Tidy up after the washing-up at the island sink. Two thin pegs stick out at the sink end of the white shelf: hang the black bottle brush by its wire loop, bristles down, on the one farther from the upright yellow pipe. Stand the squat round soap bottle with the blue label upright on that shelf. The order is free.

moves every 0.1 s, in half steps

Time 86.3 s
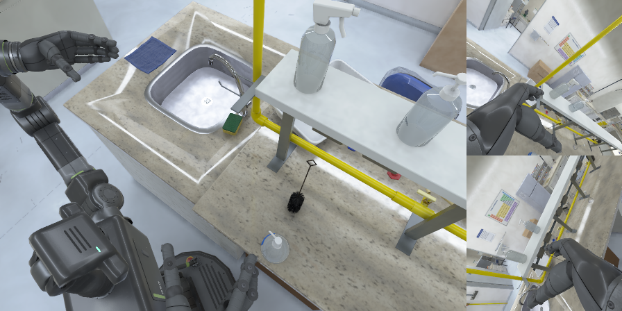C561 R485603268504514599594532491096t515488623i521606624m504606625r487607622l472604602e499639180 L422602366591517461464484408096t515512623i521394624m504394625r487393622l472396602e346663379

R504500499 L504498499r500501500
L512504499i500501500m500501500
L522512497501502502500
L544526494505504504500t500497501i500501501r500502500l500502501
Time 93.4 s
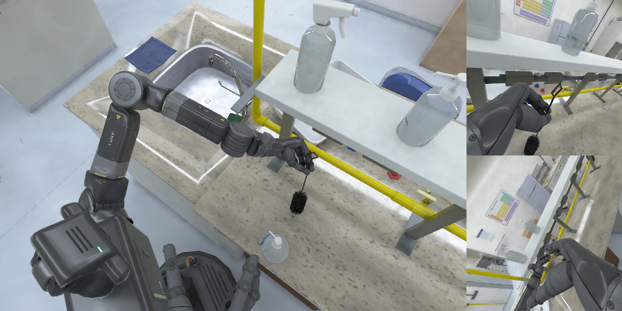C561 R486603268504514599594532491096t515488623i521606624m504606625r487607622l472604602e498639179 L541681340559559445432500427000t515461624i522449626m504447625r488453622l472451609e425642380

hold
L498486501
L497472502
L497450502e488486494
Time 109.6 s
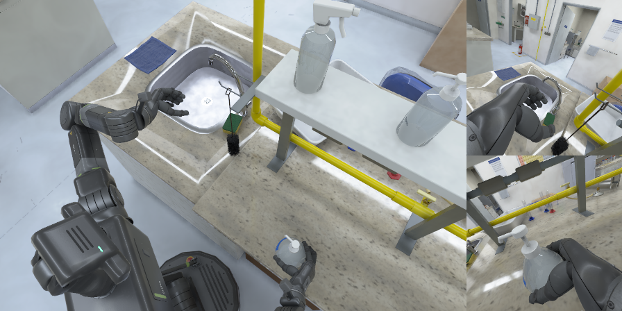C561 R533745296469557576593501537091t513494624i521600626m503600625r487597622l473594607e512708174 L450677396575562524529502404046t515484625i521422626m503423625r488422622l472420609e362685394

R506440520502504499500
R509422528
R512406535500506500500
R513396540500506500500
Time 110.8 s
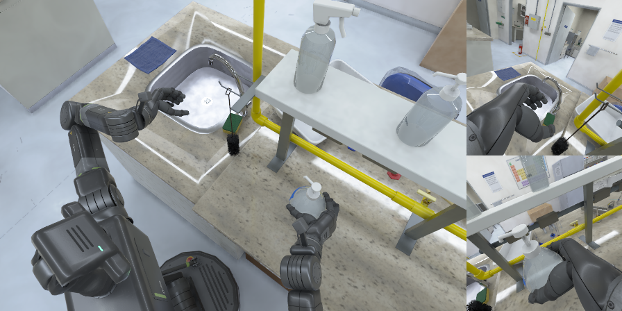C561 R541687319479558579597500525091t514494624i521600626m503600625r487597622l473594607e526688198 L450676396575562524529502404046t515484625i521422626m503423625r488422622l472420609e362685394

R513390540502508499500t502531501i499492502r502494501e512438560
R512394538502508499500e505442560
R512386538502506499500
R512390538500506500500
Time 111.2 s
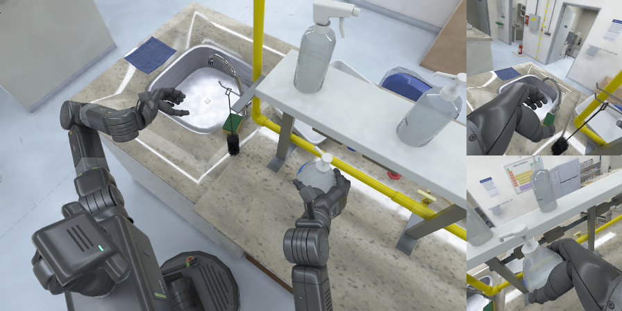C561 R543667328483557580598500521091t514494624i520601626m503600625r487597622l473594607e528676211 L450677396575562524529502404046t515484625i521422626m503423625r488422622l472420609e362685394

R514392541500508500500t501531501i499490502r502495500
R517398546502510499500
R520402554502512499500
R524408563502514499500
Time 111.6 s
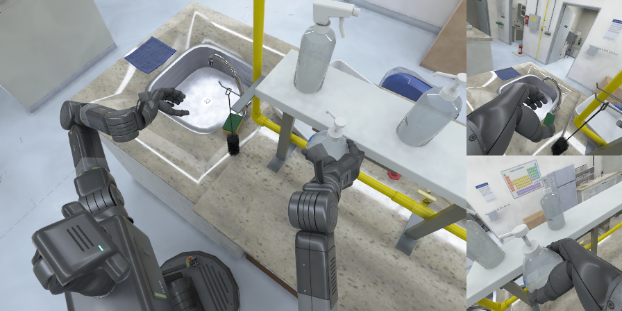C561 R547647339488557581599500514091t514494624i520600626m503600625r487597622l473595607e525663226 L450677396575562524529502404046t515484625i521422626m503423625r488422622l472420609e362685394

R529428574502520499500
R536450584502524499500
R540476594502526499500
R544496596502528499500
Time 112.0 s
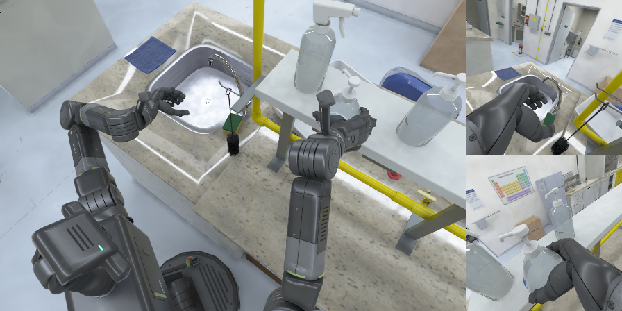C561 R555639357500557582600500499091t514494624i520600626m503600625r487597622l473595607e516654248 L450677396575562524529502404046t515484625i521422626m503423625r488422622l472420609e362684394

R540516587502526499500e427484616
R534524571502522499500e423490604
R521528541503514498500e454498561
R510532515503508498500e490508521
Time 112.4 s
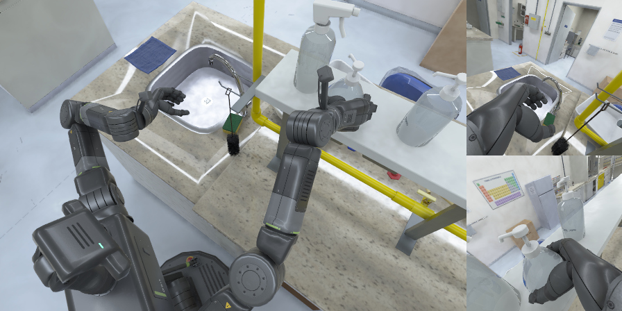C561 R561644371511556582599500487091t514494624i520600626m503600625r487597622l473595607e503652267 L450677396575562524529502404046t515484625i521422626m503423625r488422622l472420609e362684394

R507528495502504499500e511510495
R503522491
R501510494
R496504498
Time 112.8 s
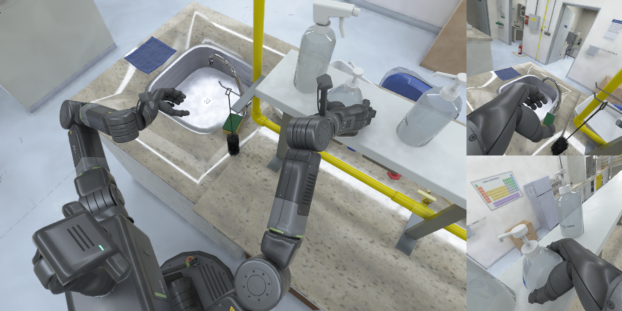C561 R562648370512556582599500486091t515494624i520600626m503600625r487597622l473595607e505653265 L450677396575562524529502404046t515484625i521422626m503423625r488422622l472420609e362684394

hold
hold
hold
R501500497t500515502i500496501m500493501r501497500l500501500
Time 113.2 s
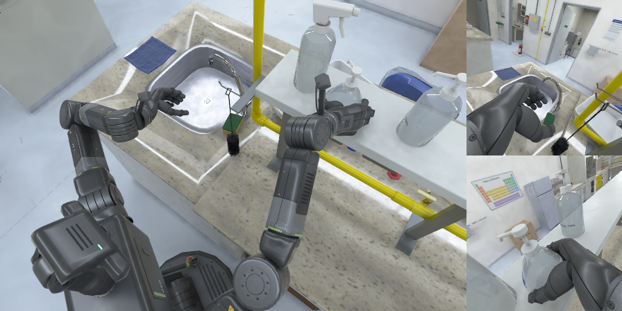C561 R562648370512556582599499486091t515494624i521600626m504600625r487597622l473596607e505653266 L450677396575562524529502404046t515484625i521422626m503423625r488422622l472420609e362684394

R502498496t499500500i499500500m499500500r499500500l500499500
Rt500499500i500501500m500501500r500501500l500501500
Rt500499500i500502500m500502500r500502500l500502499
Rt500500501i500502500m500503500r501503500l500503499
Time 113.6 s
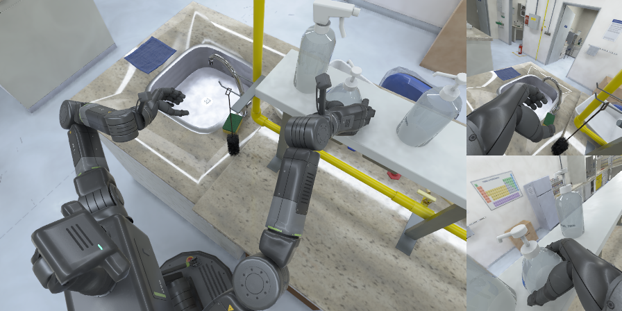C561 R562648370512556582599500486096t515491623i521603625m503601626r487598622l473596606e505653266 L450677396575562524529502404046t515484625i521422626m503423625r488422622l472420609e362684394

R501498494t500499500i499502499m500503500r500504500l500502499
R498494487t500493498i499508496m500508498r500511498l500509495
R499488477t500487493i500515491m500513494r500515495l500512493
R497478463t499484491i501517490m500516491r500515493l499517489
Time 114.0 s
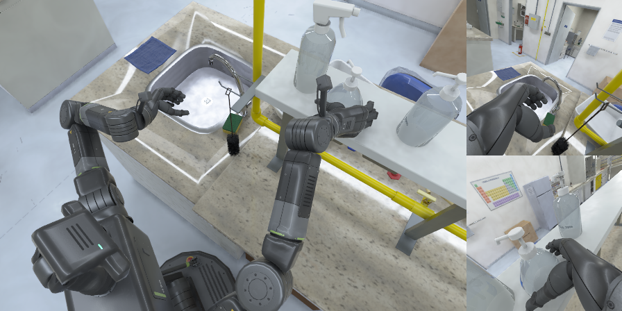C561 R562648368512556582599500486096t516484621i520610622m503609624r487609620l473603603e506653263 L450677396575562524529502404046t515484625i521422626m503423625r488422622l472420609e362684394

R494470456500500500500t501489493i501510493r500510494
R490462444t498495496i500504497m501506496r500507495
R487454436t500498499l499505496
R488446423
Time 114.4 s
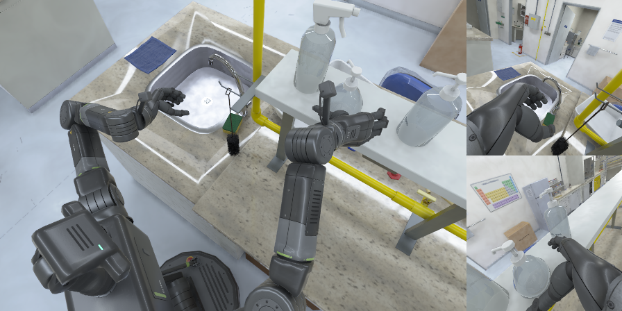C561 R560640357512556582599500485096t515473615i521620615m504620617r487620613l472616594e510649253 L450677396575562524529502404046t515484625i521422626m503423625r488422622l472420609e362684394

R488444419t501500500r500501500
R489446420t500501500
R491454431
R494466449
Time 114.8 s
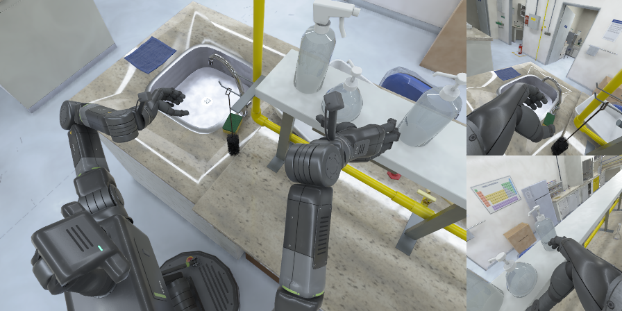C561 R558630342512556582599500485096t515474615i521620615m504620617r487621613l471617592e513644240 L450677396575562524529502404046t515484625i521422626m503423625r488422622l472420609e362684394

R496476466
R496488483
hold
hold
R502498496
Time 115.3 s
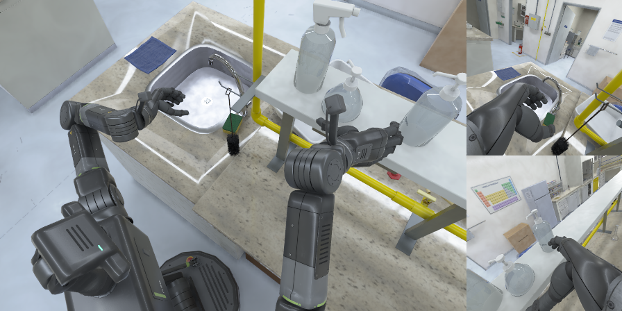C561 R557628340512556582599500486096t515474615i521620615m504620617r487621613l471617592e513643237 L450677396575562524529502404046t515484625i521422626m503423625r488422622l472420609e362685394

hold
hold
hold
R501498494
hold
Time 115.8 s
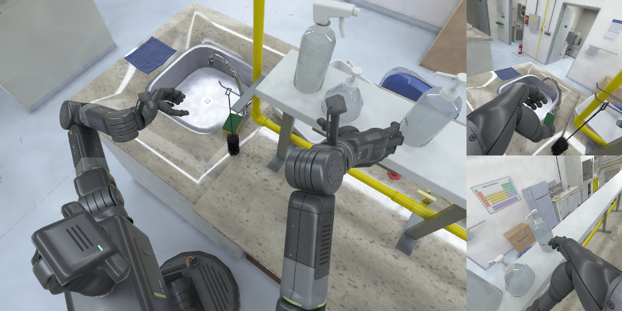C561 R557628339512556582599500486096t515474615i521620615m504620617r487621613l471617592e513643237 L450677396575562524529502404046t515484625i521422626m503423625r488422622l472420609e362684394

hold
R499498496
hold
hold
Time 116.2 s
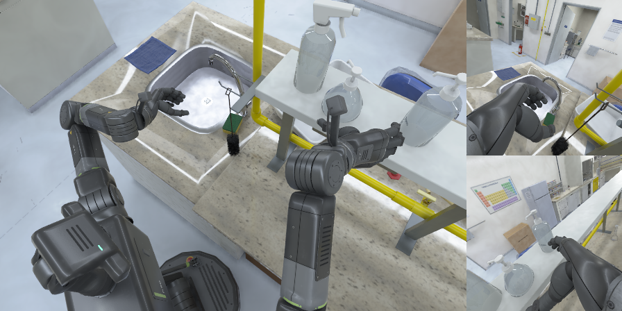C561 R557628339512556582599500486096t515474615i521620615m504620617r487621613l471617592e513643237 L450677396575562524529502404046t515484625i521422626m503423625r488422622l472420609e362684394

hold
hold
hold
hold
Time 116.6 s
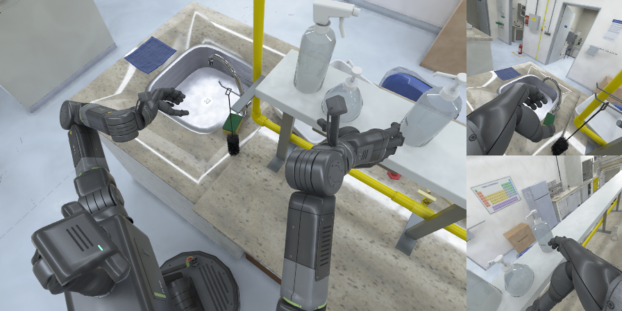C561 R557628339512556582599500486096t515474615i521620615m504620617r487621613l471617592e513643237 L450677396575562524529502404046t515484625i521422626m503423625r488422622l472420609e362684394

done
